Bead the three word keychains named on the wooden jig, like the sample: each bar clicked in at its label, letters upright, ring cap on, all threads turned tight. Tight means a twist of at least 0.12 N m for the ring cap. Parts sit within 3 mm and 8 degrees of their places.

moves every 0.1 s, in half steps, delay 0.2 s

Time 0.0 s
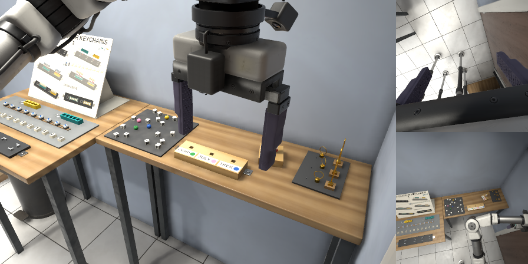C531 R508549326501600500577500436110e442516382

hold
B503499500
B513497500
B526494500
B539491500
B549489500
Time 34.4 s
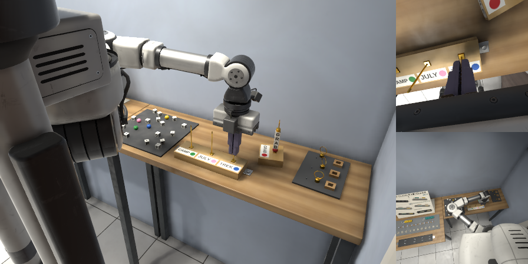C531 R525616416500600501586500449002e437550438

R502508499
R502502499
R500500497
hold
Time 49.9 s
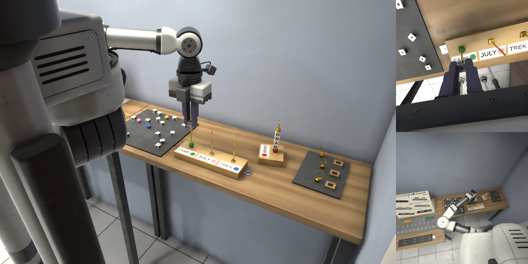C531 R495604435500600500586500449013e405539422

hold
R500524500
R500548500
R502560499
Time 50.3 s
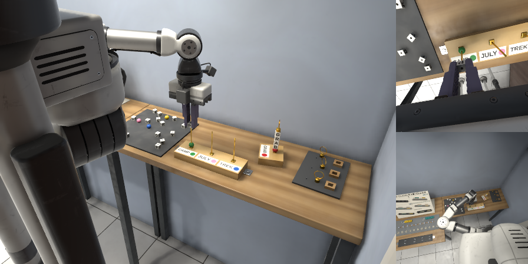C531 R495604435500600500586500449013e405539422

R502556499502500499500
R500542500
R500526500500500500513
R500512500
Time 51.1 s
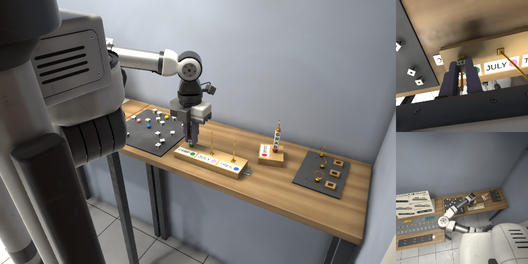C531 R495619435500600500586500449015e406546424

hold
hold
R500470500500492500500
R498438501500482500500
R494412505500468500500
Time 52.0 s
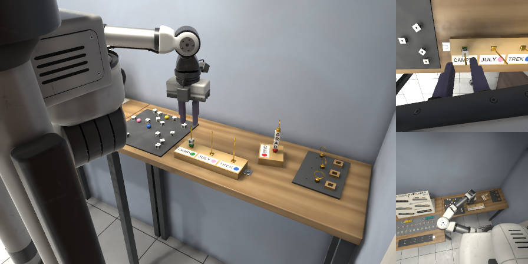C531 R493601437500600501596500472026e404538421

R426516571500448500500
R426524571500448500500
R425524572500448500500
R425524572500448503500
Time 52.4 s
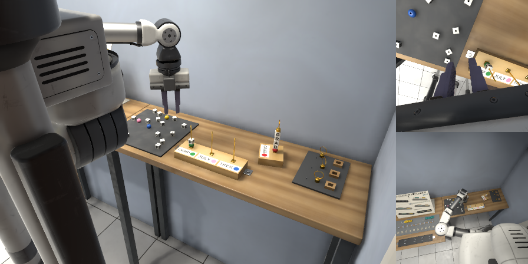C531 R478601451501600500599499510023e396536414

R425524572501448502500
R426524571501448502500
R424524571500448500500
R426524571500448500500
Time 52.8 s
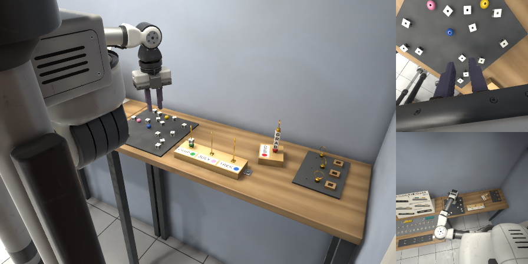C531 R462606466500600500589500546023e392539411

R426526571501448502500
R431534567501450502500
R437546559501452502500
R459554541500460500500
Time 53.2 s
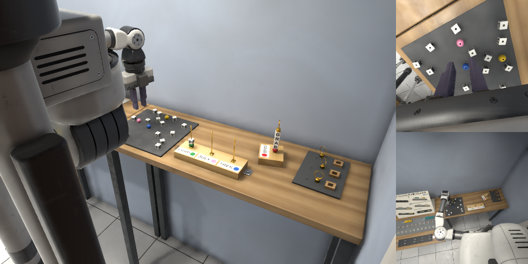C531 R447611480500600500566500575023e391542410

R480552520500472500500
R497534505501486502500
R500512500
hold
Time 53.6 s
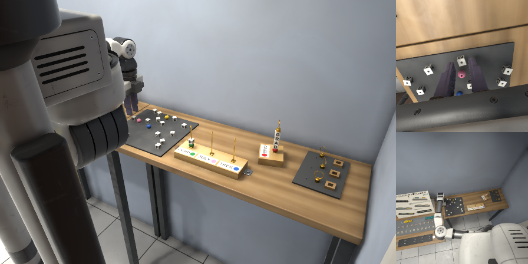C531 R439622487500600499544501590023e392548412

hold
R502508499500492500500
R502516496500484500500
R502522496
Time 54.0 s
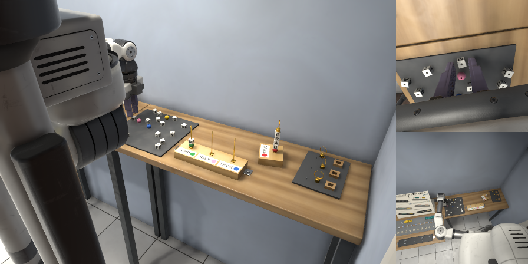C531 R439622487500600500543500590023e392548412

R502522499
R500516500
hold
R500500500
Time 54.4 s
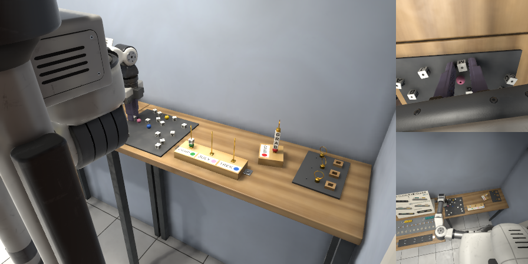C531 R440627487500600500537500593023e392550413

R500498500502498499477
hold
R500500500500500500500
hold
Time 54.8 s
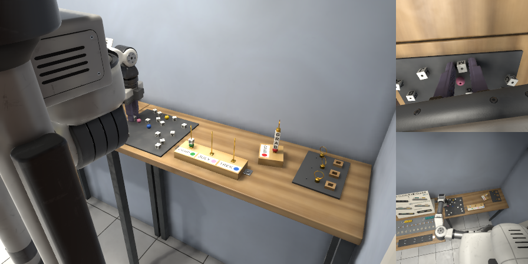C531 R440627487500600500537500593023e391550412

hold
hold
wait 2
R502468499500508500500
R506438495500518500500
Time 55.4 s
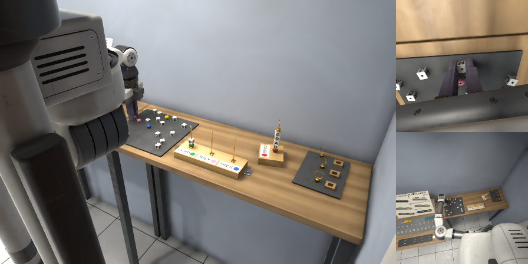C531 R440627487500600500537500593013e391550412

R525426476500536500500
R548434454500552500500
R564448440500560500500
R570460432499560498500
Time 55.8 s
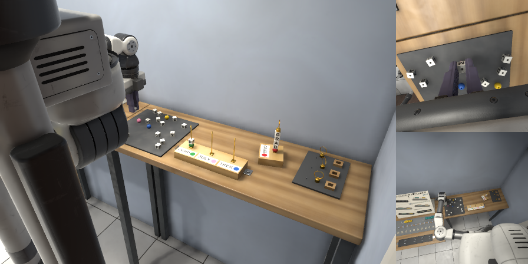C531 R443615484500600501553500585013e391545411

R574466429499560498500
R574468429498562501500
R576468429498562501500
R576468429499560498500
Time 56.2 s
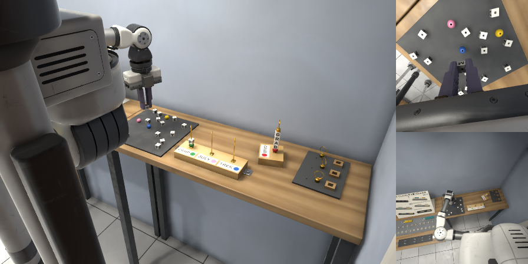C531 R458607470500600501584499554013e390539409

R574468429499560498500
R574468429499562498500
R576468429499562498500
R575468431500560500500
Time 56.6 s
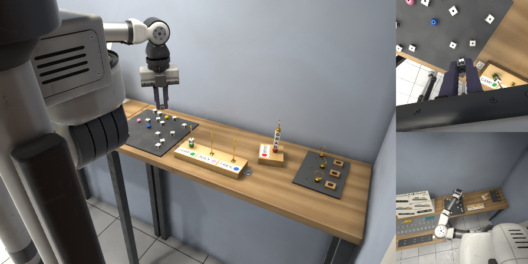C531 R473600455500600501599500513013e393536411

R574474429500560500500
R570486432500558500500
R552518450499550498500
R531546471497536500500
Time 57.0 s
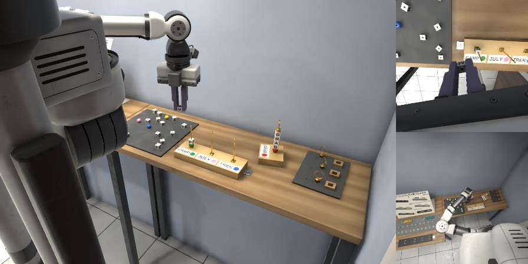C531 R489594440500600501595500469013e400534417

R512546490499520498500
R503530497
R500520500
R500518500
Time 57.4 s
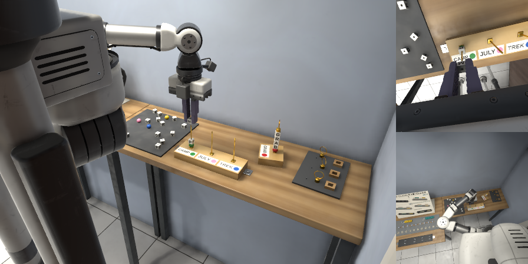C531 R495601435500600500586500449013e405538422

R500512500
hold
hold
hold
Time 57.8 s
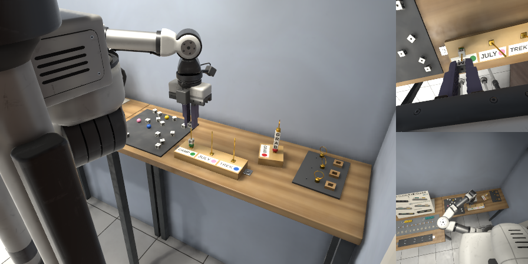C531 R495604435501600500586500449013e405540422

R500528500
R500556500
R500558500
R499538498500500500513
R499518498
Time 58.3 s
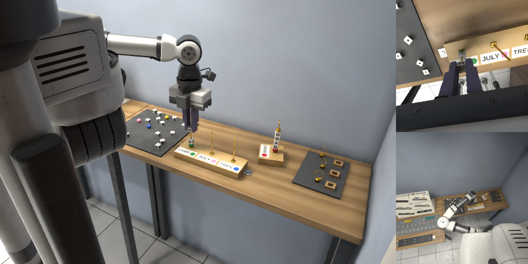C531 R495610435500600500586500449013e405542423

hold
hold
hold
hold
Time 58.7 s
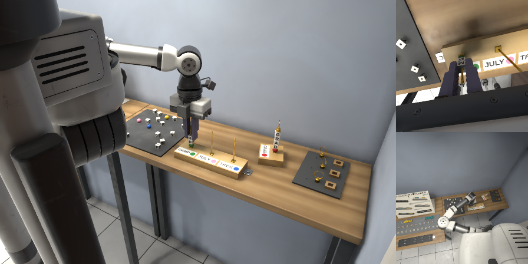C531 R495615435500600500586500449018e405545423

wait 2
R501468502500492500500
R498438501500484500500
R488422505500474500500
R474428509498466501497
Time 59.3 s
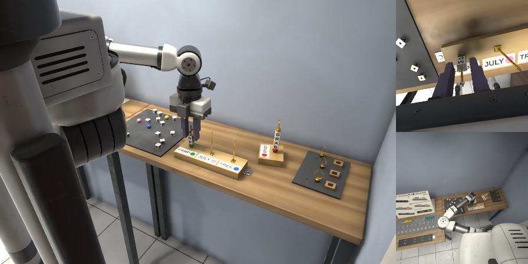C531 R495613435500600500587500451026e405544423

R449454520498462501500
R427486526500460500500
R417510529500460500500
R417520529500460500500
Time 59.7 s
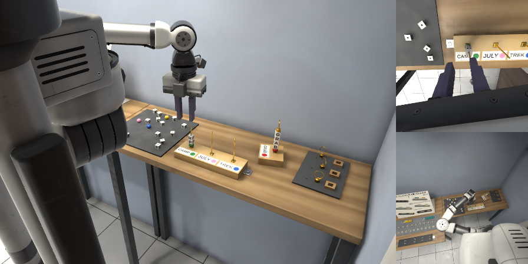C531 R489599437500600500596500471023e401536418

R420524529500462500500
R418524528500462500500
R417522529500460503500
R417522529500460503500
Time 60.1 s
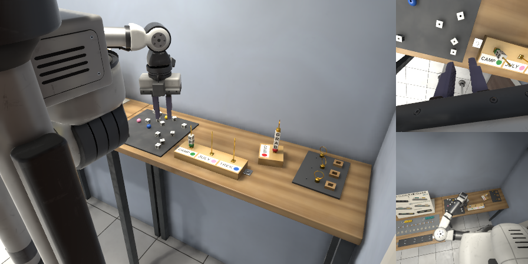C531 R472602443501600500600499499023e389538407

R418522531500462500500
R418522531500462500500
R417522529500460500500
R420524529501460502500
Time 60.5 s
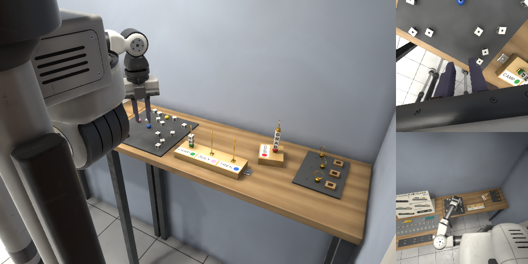C531 R455607449500600500596500527023e381540397

R423532527501462502500
R431540525500462500500
R452552518500468500500
R474554509500476500500
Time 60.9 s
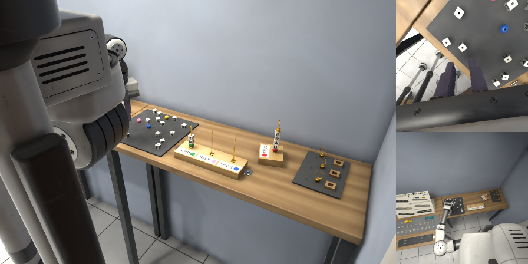C531 R438612455500600500585500553023e376542390

R491536502501486502500
R498514501
hold
hold
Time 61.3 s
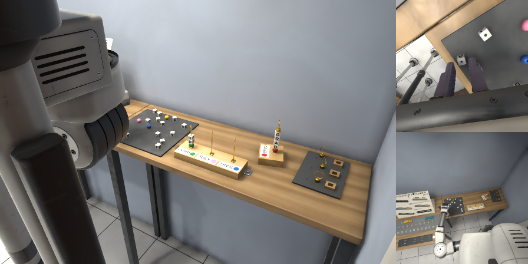C531 R431622457500600500574500568023e375547388

R500508500500496500500
R497516500500494500500
R497522500
R500522500500498500500
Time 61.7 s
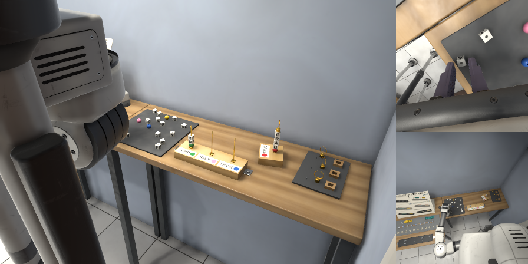C531 R431623458500600500572500569023e375547389

R503514500
R500506500
Re499508498
R500500500500500500477
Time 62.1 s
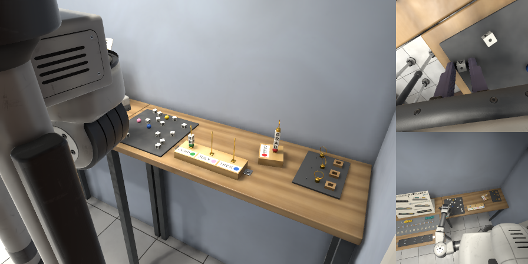C531 R431627458500600500571500570023e375549389

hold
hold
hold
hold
